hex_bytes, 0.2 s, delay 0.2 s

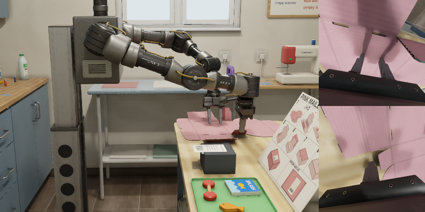R 358 495 1641, -2 98 18, -10 -18 98, 0. L 275 523 1874, 3 94 -34, 100 0 9, 42. Base. Camera 1385, 0 23 97, 100 1 0

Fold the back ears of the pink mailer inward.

7FF82E83880F7FB80BFF980C7FD82F7F78007E59E8800800800
